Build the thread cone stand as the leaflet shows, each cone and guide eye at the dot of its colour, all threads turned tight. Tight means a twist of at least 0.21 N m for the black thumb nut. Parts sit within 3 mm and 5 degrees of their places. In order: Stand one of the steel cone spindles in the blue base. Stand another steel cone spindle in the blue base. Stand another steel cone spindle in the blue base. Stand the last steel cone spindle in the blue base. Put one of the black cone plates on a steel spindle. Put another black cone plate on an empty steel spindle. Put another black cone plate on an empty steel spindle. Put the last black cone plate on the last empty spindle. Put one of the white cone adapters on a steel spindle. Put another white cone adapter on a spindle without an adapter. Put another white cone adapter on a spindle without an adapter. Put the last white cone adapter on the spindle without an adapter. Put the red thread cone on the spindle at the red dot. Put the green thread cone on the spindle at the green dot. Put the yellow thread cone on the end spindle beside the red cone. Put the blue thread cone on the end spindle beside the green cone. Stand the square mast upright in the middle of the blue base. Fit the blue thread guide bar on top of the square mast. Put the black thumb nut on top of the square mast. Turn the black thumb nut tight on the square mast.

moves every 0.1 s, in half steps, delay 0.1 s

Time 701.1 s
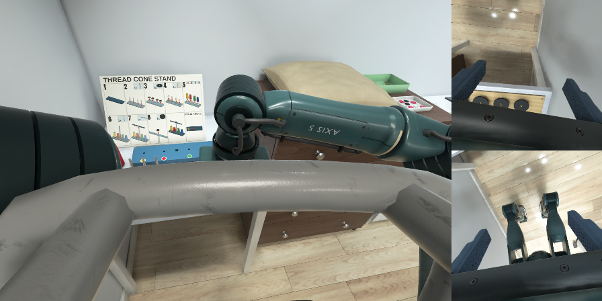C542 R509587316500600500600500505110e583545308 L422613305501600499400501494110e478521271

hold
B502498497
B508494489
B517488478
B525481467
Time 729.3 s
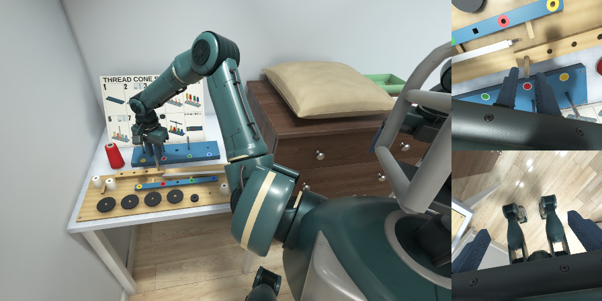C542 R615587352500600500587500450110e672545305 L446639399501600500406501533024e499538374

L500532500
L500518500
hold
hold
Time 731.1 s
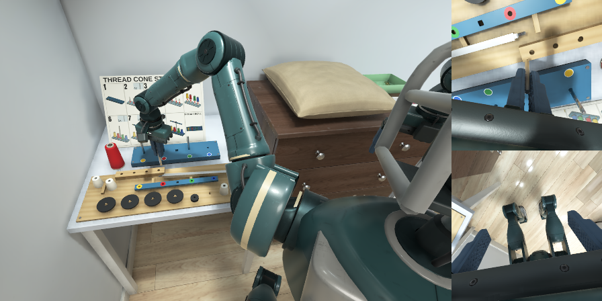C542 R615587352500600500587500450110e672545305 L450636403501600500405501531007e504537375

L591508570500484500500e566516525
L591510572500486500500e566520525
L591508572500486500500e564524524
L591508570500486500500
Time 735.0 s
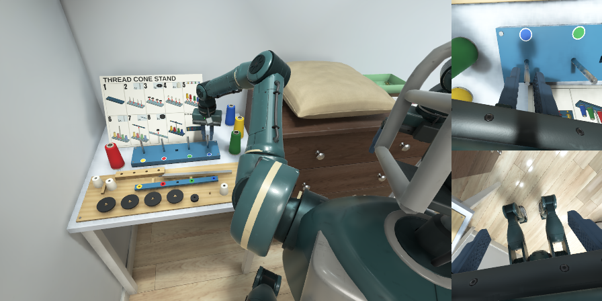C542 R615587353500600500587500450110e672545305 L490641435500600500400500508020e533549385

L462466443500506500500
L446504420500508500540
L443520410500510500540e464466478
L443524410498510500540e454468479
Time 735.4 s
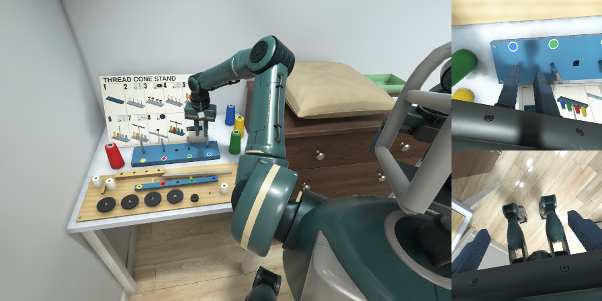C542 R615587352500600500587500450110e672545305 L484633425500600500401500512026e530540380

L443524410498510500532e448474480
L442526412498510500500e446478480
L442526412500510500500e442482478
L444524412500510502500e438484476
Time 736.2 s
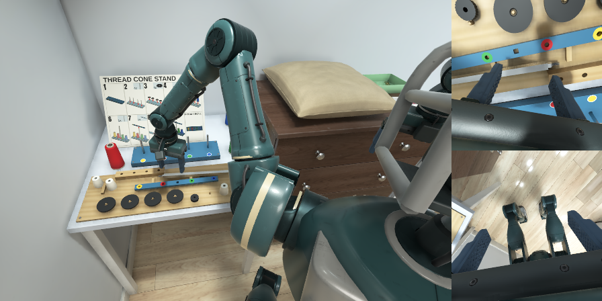C542 R615587352500600500587500450110e672545305 L461643387501600500404501526067e506531369

L446524416500508500500
L457526431498508500500e453512487
L473530456e472522506
L486524479498502502500e485520513
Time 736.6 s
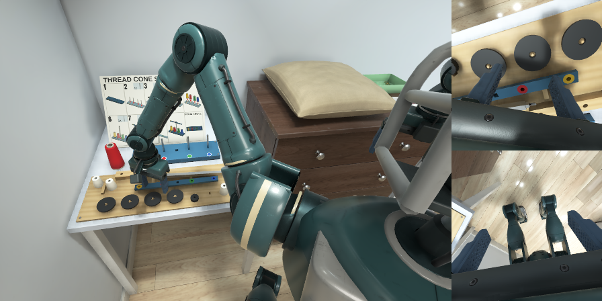C542 R615587352500600500587500450110e672545305 L450649370501600500405501532067e492532364

L493512492e495510508
Le500502504
hold
hold
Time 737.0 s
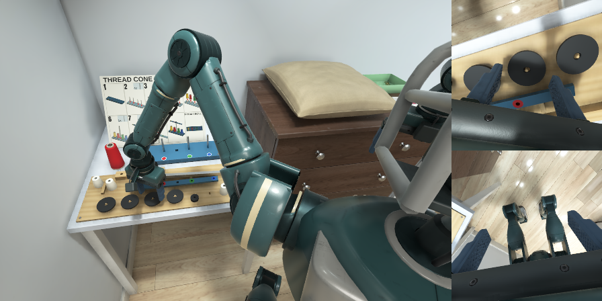C542 R615587352500600500587500450110e672545305 L448652367501600499406501533067e490535365

L500510502
L500522502
L500526500502500500500
L500522500
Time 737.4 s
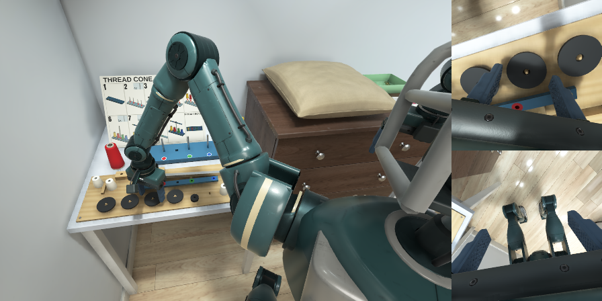C542 R615587352500600500587500450110e672545305 L448655367501600499406501533067e489536366

L500514500
hold
hold
L500500500500500500485
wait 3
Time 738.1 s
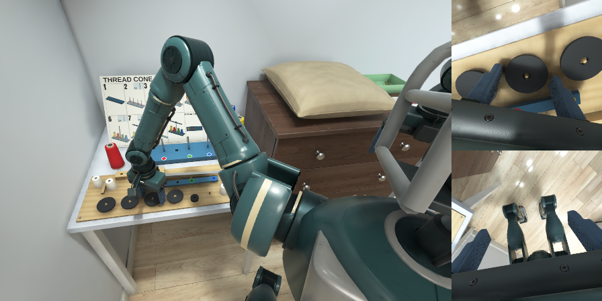C542 R615587352500600500587500450110e672545305 L448657367501600500406500533067e486537365

hold
hold
hold
L500500500500500500493
L500500500500500500504
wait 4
L500480500
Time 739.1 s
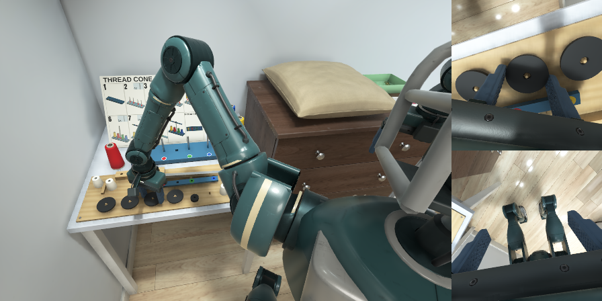C542 R615587352500600500587500450110e672545305 L448657367501600500406500533057e486537365

L500458502
L501434514
L500426532
L496438562
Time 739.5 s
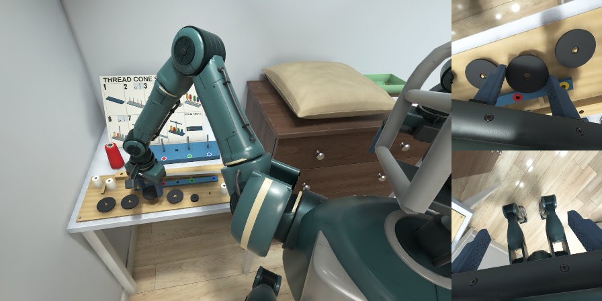C542 R615587352500600500587500450110e672545305 L448647369500600500406500533057e492533365

L496460586
L497476600
L498480606e518526533
L496482607e510530529
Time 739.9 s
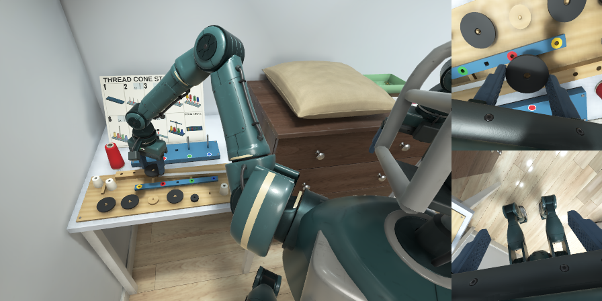C542 R615587353500600500587500450110e672545305 L447639387500600500406501533057e502535372

L495484605e506534530
L497484602e502538530
L497484602
L495484601
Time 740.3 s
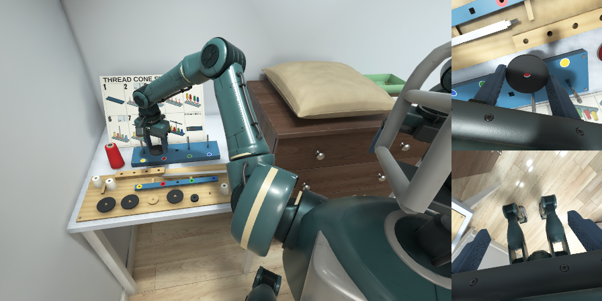C542 R615587352500600500587500450110e672545305 L446635409500600500406501533057e504542378

L497488592
L499502568
L499514540
L497512518
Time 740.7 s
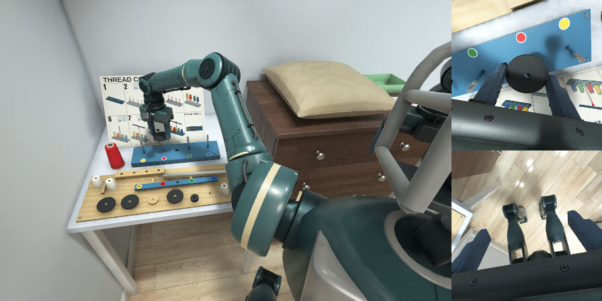C542 R615587353500600500587500450110e672545305 L445635427500600500406500533057e501553384

hold
L500500500
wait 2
L500506500
L500514500
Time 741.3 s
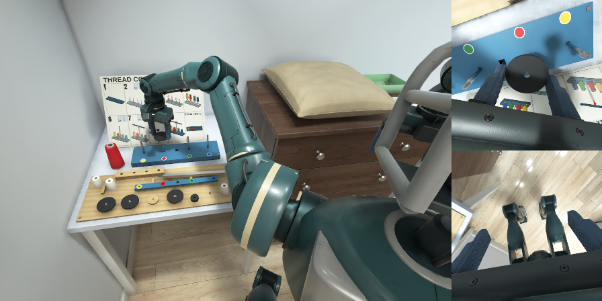C542 R615587352500600500587500450110e672545305 L445636427500600500406500533057e501554385

L500520500
L500524500
L500540500
L500556500
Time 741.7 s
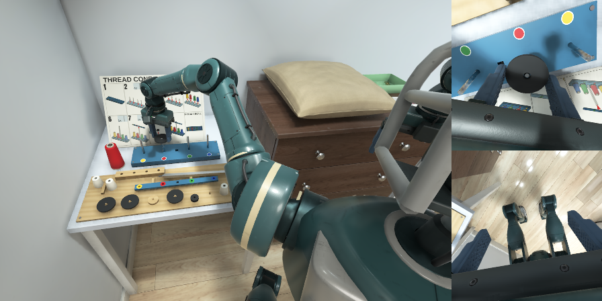C542 R615587352500600500587500450110e672545305 L445640427500600500406500533057e500557386

L500562500e486528507
L500556500
L500542500
L500528500
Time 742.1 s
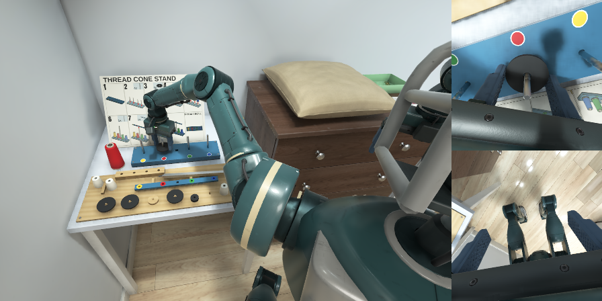C542 R615587352500600500587500450110e672545305 L445651427500600500406500533057e498561387

L502514500
L500504500
hold
hold
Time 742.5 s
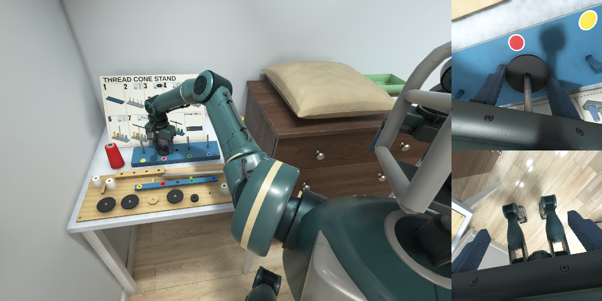C542 R615587352500600500587500450110e672545305 L445655427500600500406500533057e498564388

L500500500500500500510
L500500500500500500509
hold
hold
hold
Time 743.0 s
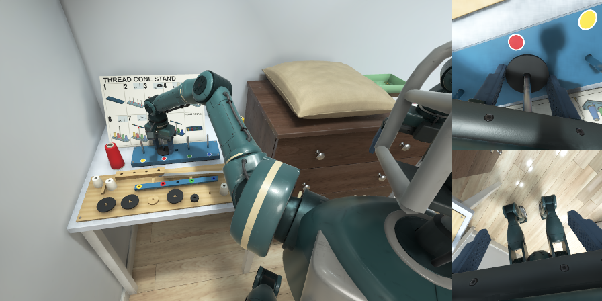C542 R615587352500600500587500450110e672545305 L445655427500600500406500533058e498564388

hold
L500496500
L500478500
L500456498
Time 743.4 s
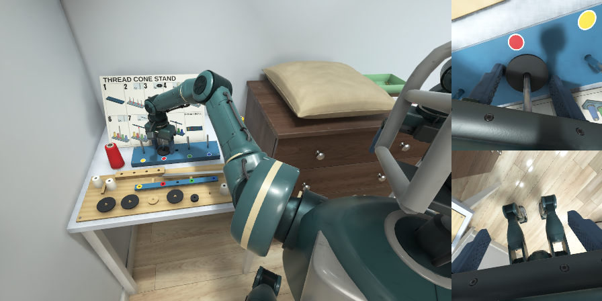C542 R615587353500600500587500450110e672545305 L445654427500600500406500533066e498564387

L493434486500504500500
L484428467500508500500
L468454438500514500500e486448471
L456488415498518500500e472458468
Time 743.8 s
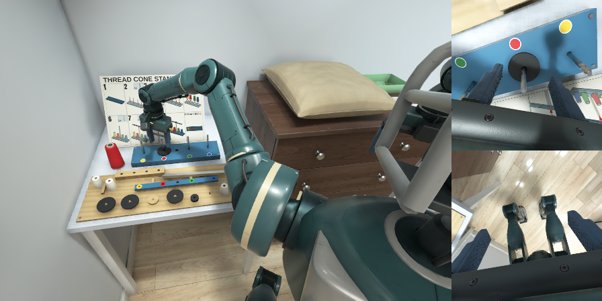C542 R615587352500600500587500450110e672545305 L442641421500600501408500539066e498553383

L447508402498520500500
L447510402500522500500
L449510399500522500500
L449510399498522500500
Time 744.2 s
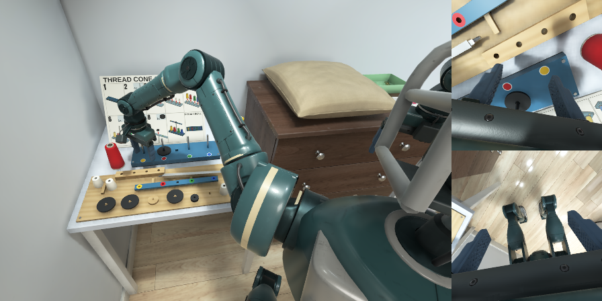C542 R615587352500600500587500450110e672545305 L433642403501600501414500551066e492548378

L449510401498522500500e453486459
L449510401500524500500
L449510399500524500500e457498465
L449510401498522500500e469516484
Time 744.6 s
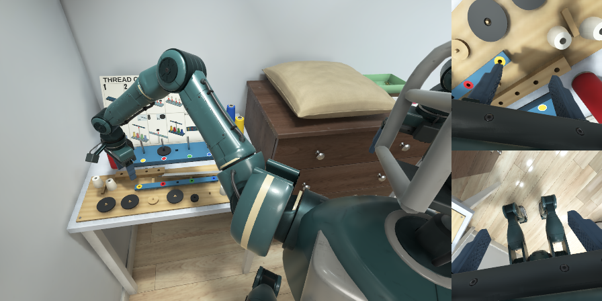C542 R615587352500600500587500450110e672545305 L422644382501600501423501564066e482545369

L451514405498522502500e472530498
L454518415500520502500e472532498
L470528440500514500500e472530494
L484534471e480528499
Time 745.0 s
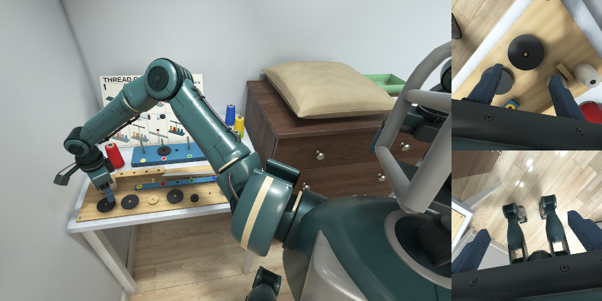C542 R615587352500600500587500450110e672545305 L413647363501600500433500575066e475550367

L495524492
L498508498
hold
L500500500
L500502500
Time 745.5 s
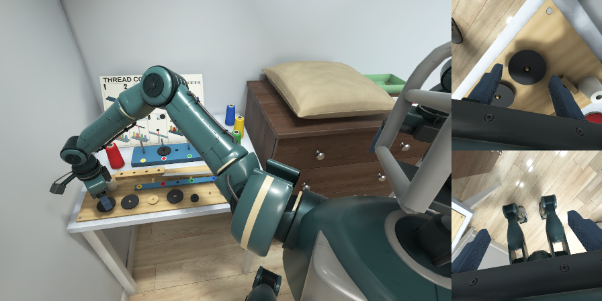C542 R615587352500600500587500450110e672545305 L412652360501600500435501576066e472554366

L500512502500502502500
L500522502
L500526500
L500524498
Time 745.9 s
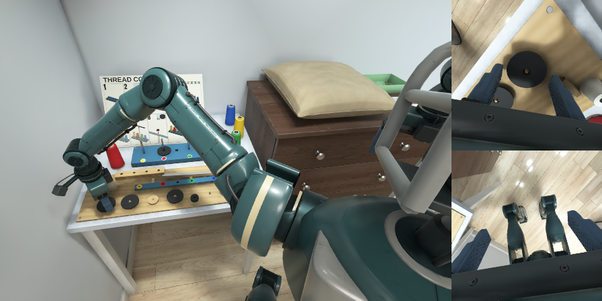C542 R615587352500600500587500450110e672545305 L412655361500600500435500576066e472554366

L500514500
hold
hold
L500500500500500500486
hold
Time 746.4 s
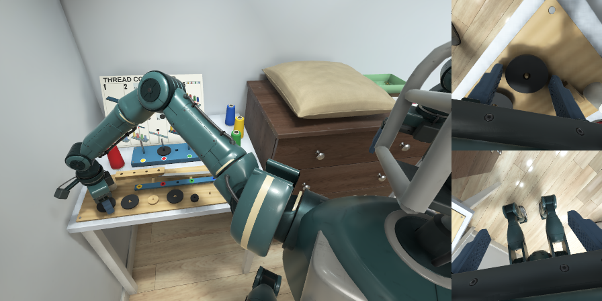C542 R615587352500600500587500450110e672545305 L412657361500600500435500576066e471556366

hold
hold
hold
L500500500500500500493
L500500500500500500504
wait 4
L500480500
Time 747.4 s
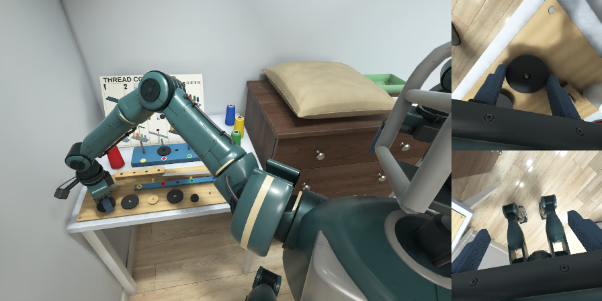C542 R615587352500600500587500450110e672545305 L412657361500600500435500576057e471556366

L500460506
L506444530500506500500
L514444555498514500500
L520454581500520500500
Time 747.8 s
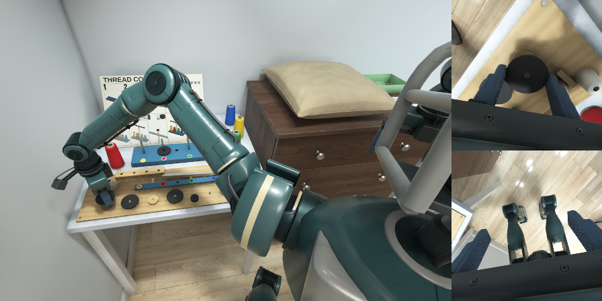C542 R615587352500600500587500450110e672545305 L413647366500600500439500579057e476551368

L523468595500522500500
L523474601500524498500
L523476603500524500500
L525476602502524500500
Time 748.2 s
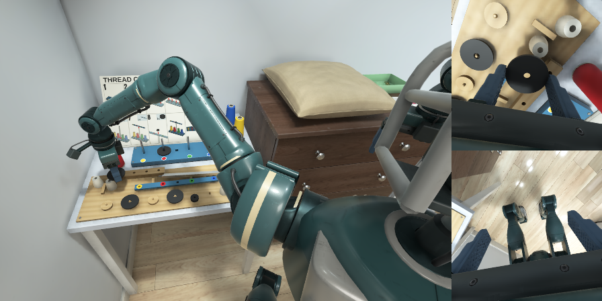C542 R615587352500600500587500450110e672545305 L417642384501600499451501587057e481550372

L525476602502524500500
L523476603502526500500
L523476603500524500500
L523478599500524500500
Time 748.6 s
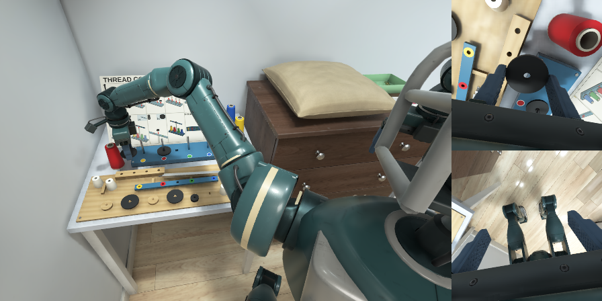C542 R615587352500600500587500450110e672545305 L422637406500600500468500595057e485553377

L522482589500522500500
L517496565502516500500
L509512539502508500500
L503512518
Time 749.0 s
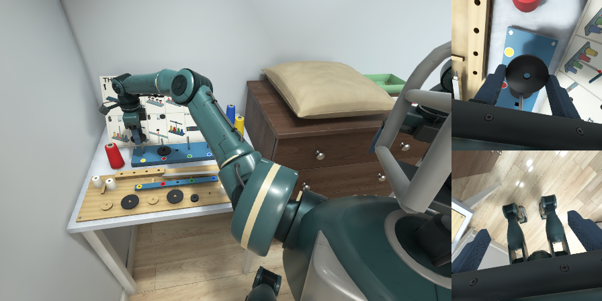C542 R615587352500600500587500450110e672545305 L425635423500600500481500598057e485561380

Le490500495
L500500500
hold
hold
